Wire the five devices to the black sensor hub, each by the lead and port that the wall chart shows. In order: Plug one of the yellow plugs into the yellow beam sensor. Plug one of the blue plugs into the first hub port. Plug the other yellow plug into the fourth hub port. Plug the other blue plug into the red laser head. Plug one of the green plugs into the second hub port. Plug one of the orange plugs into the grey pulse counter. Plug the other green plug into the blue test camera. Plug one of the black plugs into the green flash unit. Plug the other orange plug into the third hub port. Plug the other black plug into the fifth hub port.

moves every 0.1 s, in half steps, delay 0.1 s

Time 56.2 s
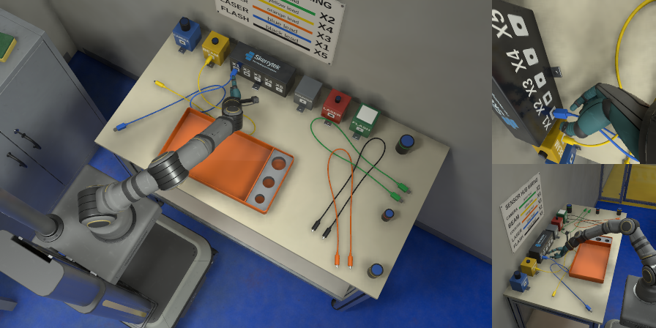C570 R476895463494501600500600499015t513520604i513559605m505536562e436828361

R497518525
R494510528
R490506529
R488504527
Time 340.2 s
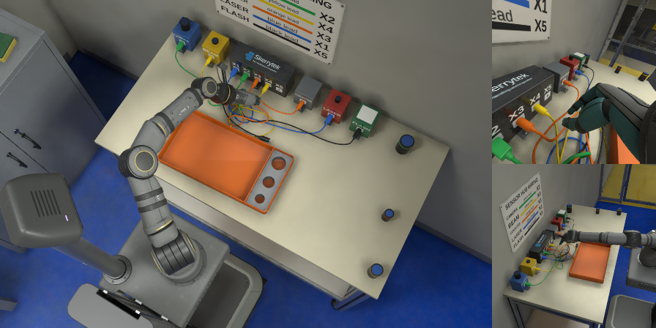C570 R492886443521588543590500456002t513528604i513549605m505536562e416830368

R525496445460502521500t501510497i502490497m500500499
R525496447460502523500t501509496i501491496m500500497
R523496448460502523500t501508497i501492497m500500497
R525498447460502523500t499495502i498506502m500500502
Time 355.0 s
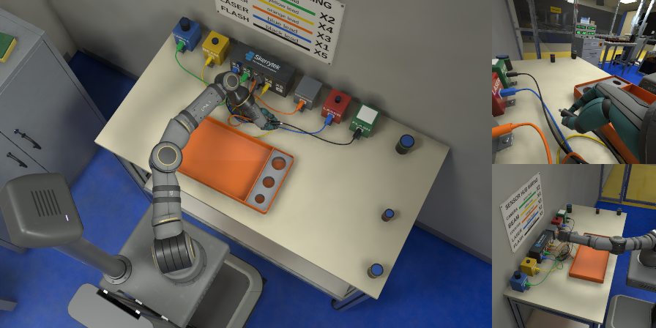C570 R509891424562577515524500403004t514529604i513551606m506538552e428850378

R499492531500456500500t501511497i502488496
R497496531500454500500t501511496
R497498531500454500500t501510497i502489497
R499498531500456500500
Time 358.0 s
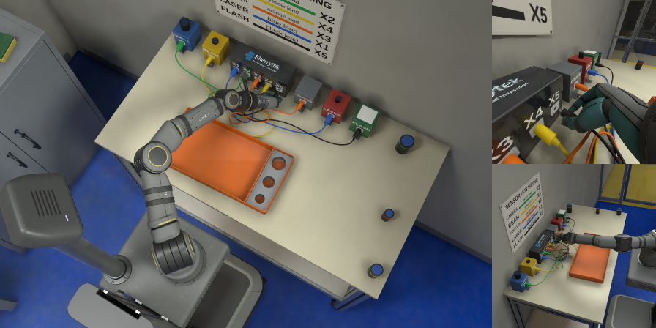C570 R509897450525577558592500460004t514528605i513551605m506538552e423842375

R503496505
R503496503502498500500
hold
hold
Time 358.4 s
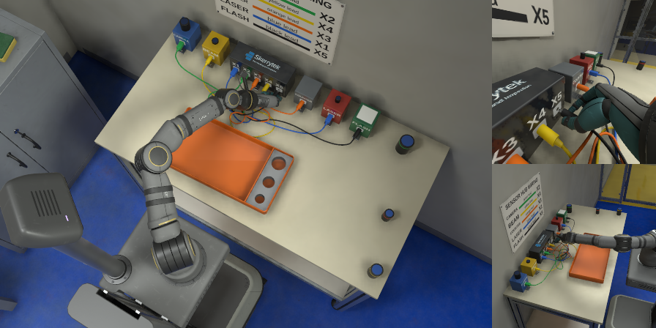C570 R509897451525577559592500461004t514528605i513551605m506538552e423842375

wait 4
R502500502
R505500505
R506500509
R506500511
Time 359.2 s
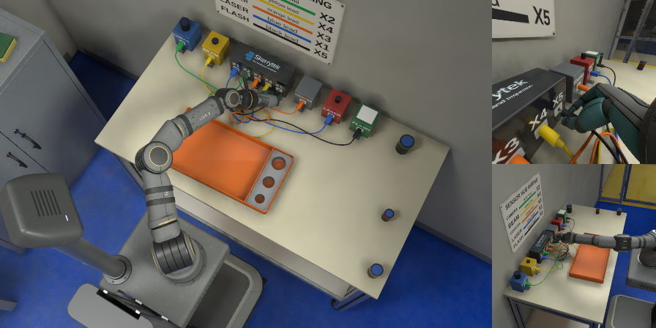C570 R510897452525577559592500461004t514528605i513551605m506538552e423842375

hold
Rt501511496i502488496
Rt501514495i502486495
Rt502516494i503484494
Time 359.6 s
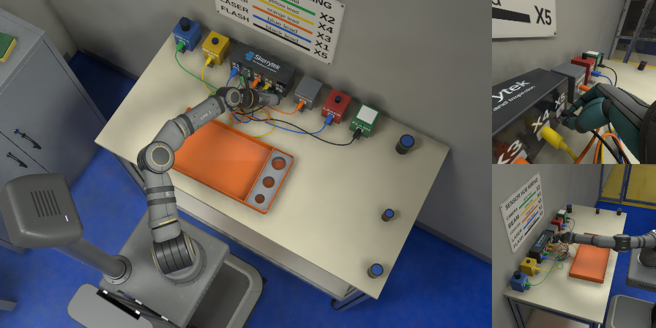C570 R510897452525577559592500461003t514529604i513551605m506538552e424843375

Rt502518493i503482493
Rt503520492i504480492
Rt503522491i504478491
hold
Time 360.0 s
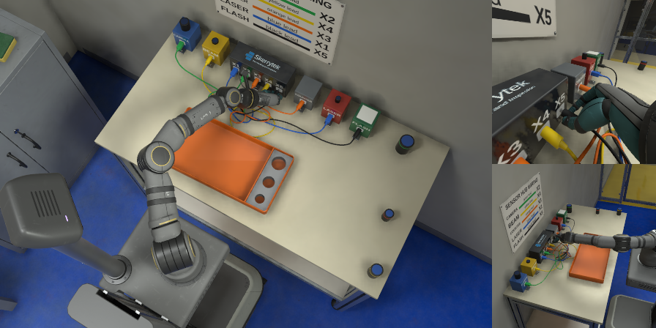C570 R510897452525577559592500461003t514529604i513551605m506538552e424843375

hold
hold
R507500513t503524489i505476489
R510502518t503525488i505475488
R510502518
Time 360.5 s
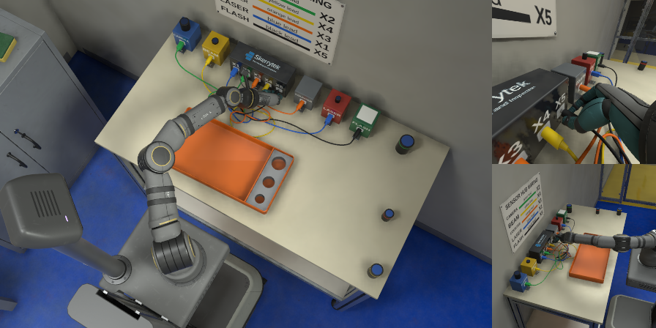C570 R510897453525577559592500461002t514529604i513551605m506538552e425843375

hold
hold
hold
R503502512
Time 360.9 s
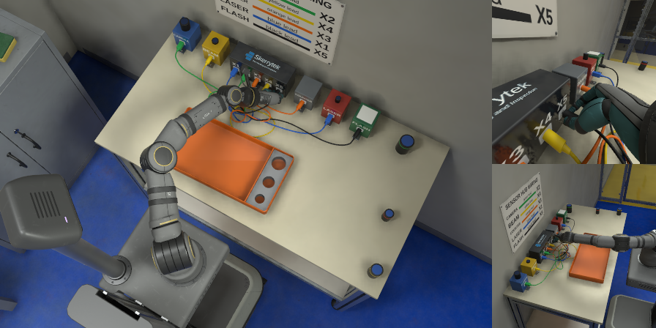C570 R511897453525577559592500460002t512530604i513551605m506538552e426844376

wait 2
R501502504t503513496i502486496
R501500496t500499500i500499500
Ri500501500
Rt500498500
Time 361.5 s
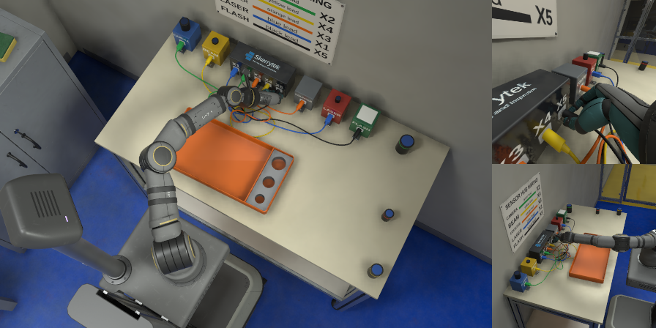C570 R511897453525577559592500461004t512528604i513552606m506538552e426843376

R502500498t500499500i500502500
R501500496t500498500i500502500
R497498488t500493500i500506500m500499504
R493498479t501492500i500504500m500499503
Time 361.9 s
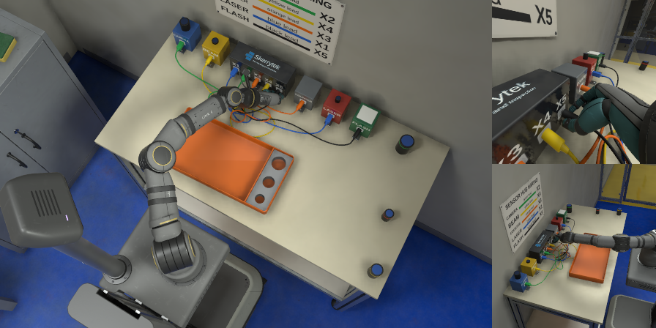C570 R511897453525576559592500461009t512525604i513556606m506537553e425843375

R494498481t501495500m500498506
Rm500499506
Rm500500505
Rm500501503
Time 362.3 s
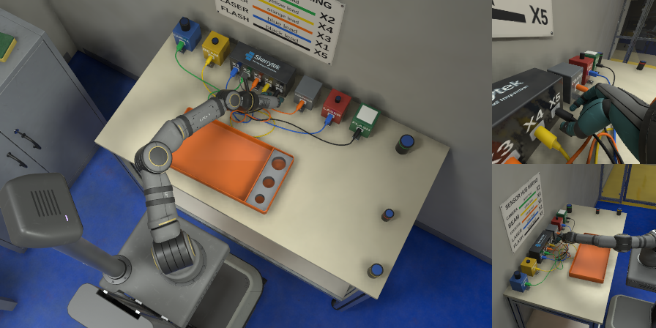C570 R510897450525576559592500461015t512520604i513558606m506536560e423841375

hold
Rm500501502
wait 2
R500500500
R498500500t500502500i500496499
Rt500504500i500494499
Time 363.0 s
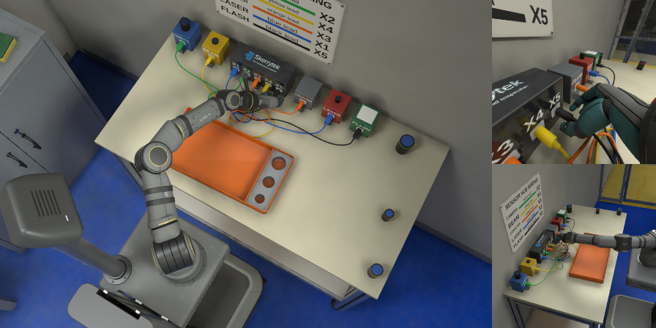C570 R510897450525576559592500461015t512520604i513558606m506537563e423841375

Ri500494500
Rt500504500
Rt500503500i500496500
Rt500503500i501495500
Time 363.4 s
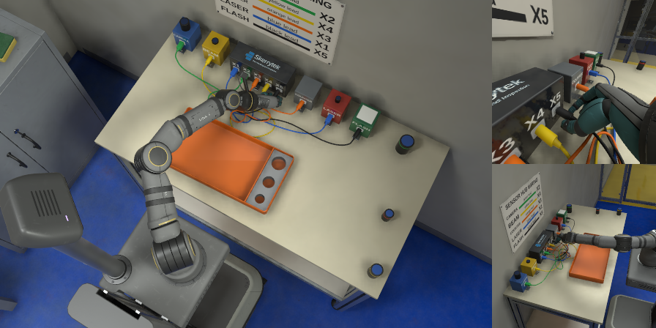C570 R510897450525576559592500461007t513525604i513552605m506537563e423841375

Rt500503500i501495500
Ri500496499
Rt501511496i502488495m500500498
Rt502520493i504481491m500500497
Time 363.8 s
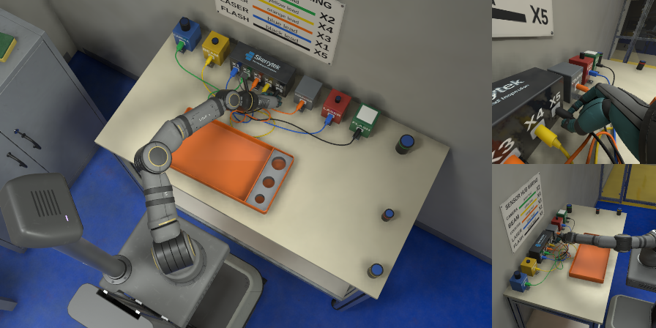C570 R510897450525576559592500461006t513525605i513550606m506537563e423841375

Rt502522491i504479490
Ri504479490m500500497
hold
Rt502521492m500500497
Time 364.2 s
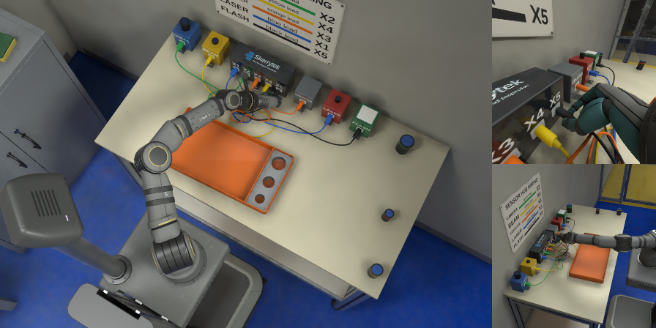C570 R510897450525577559592500461003t513527604i514549605m506537558e423841375

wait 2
R504500507t502524490i504476488m500500498
R507502513m500500498
R507502513m500500498
Rm500500498
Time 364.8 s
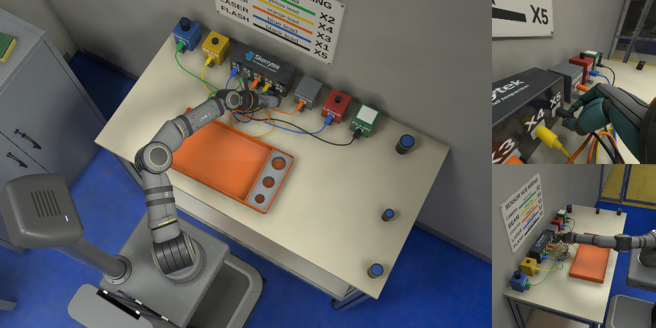C570 R510897451525577559592500461003t512527604i514549605m506537556e423842375

hold
Rt505525490m500501498
hold
hold
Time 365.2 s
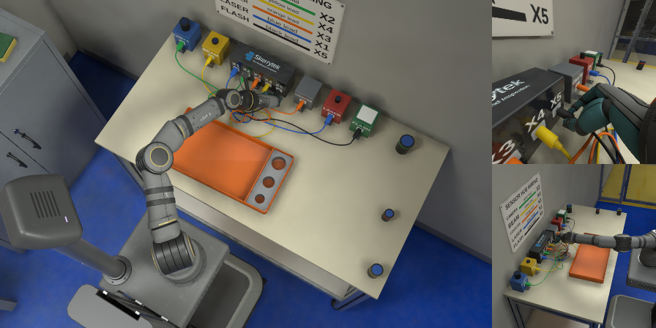C570 R510897451525577559592500460004t511527604i513549605m506538553e424842375

hold
R505500513
hold
R507500515
hold
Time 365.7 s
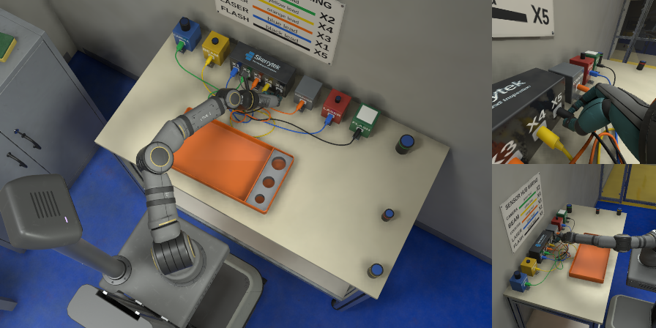C570 R510897451525577559592500461004t512527604i513549605m506538553e424842375

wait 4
Rt506524490
hold
hold
R500500500t507533482i507468480
R499500494t508534481i508466479
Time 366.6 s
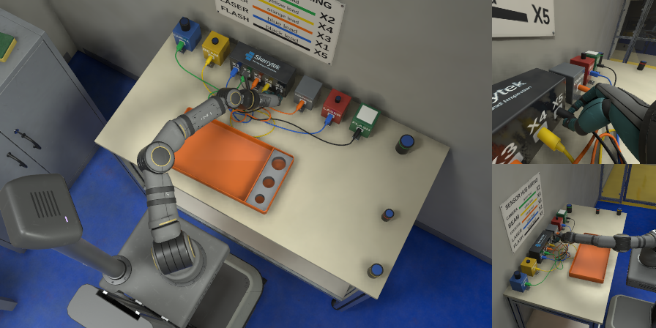C570 R511897452525577559592500460004t512527604i513549605m506538553e425843375

R499500494t507535480i508466478
R501500494t505527487i506473485
Rt501510497i502490497
Rt499499500i500501500
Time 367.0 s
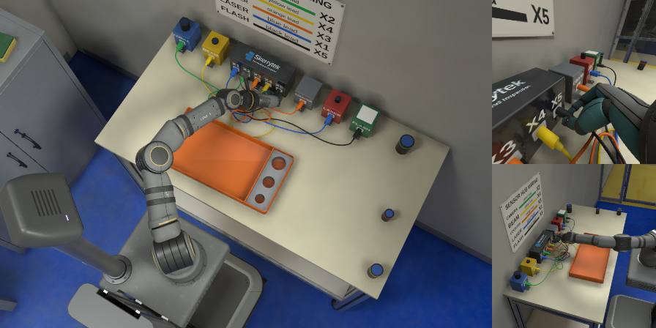C570 R510897451525576559592500461003t514528604i513549605m506538553e423842375

Rt499499500i500501500
Rt499498500i500502500
Rt499498500i500502500
Rt499495500i500506500m500500501
